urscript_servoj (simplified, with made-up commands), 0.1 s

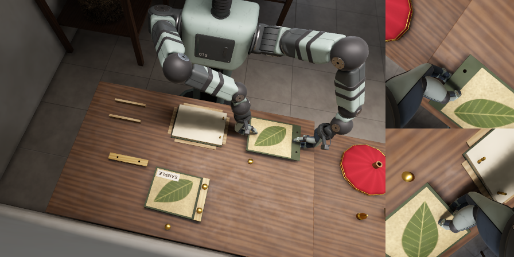R joints 110 -19 68 93 44 -10 117, 334 226 26, 0 81 -58, 0 -58 -81, 12, tips 13 22 104, 13 56 105, 6 37 62, -8 33 56. L joints 141 30 -45 110 -25 -34 50, 334 413 29, 1 -81 -59, 0 -59 81, 22, tips 13 -22 105, 20 -56 105, 5 -57 105, -8 -34 55. Torso joints 678. Base. Camera 802 45 1020, -40 -6 -91, -21 98 2
right: servoj([1.9249, -0.3378, 1.1809, 1.6278, 0.7610, -0.1667, 2.0455])
right: rq_move(218)
right: set_thumb([0.013, 0.022, 0.104])
right: set_index([0.013, 0.056, 0.105])
right: set_middle([0.006, 0.037, 0.062])
right: set_ring([-0.008, 0.033, 0.056])
left: servoj([2.4567, 0.5221, -0.7848, 1.9170, -0.4378, -0.5942, 0.8681])
left: rq_move(186)
left: set_thumb([0.013, -0.022, 0.105])
left: set_index([0.020, -0.056, 0.105])
left: set_middle([0.005, -0.057, 0.105])
left: set_ring([-0.008, -0.034, 0.055])
set_torso([0.678])
set_base([0.000, 0.000, 0.0000])

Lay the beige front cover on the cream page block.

right: rq_move(233)
right: set_thumb([0.013, 0.026, 0.104])
right: set_index([0.013, 0.051, 0.105])
right: set_middle([0.006, 0.036, 0.061])
left: rq_move(213)
left: set_thumb([0.013, -0.027, 0.105])
left: set_index([0.020, -0.050, 0.105])
left: set_middle([0.005, -0.052, 0.105])
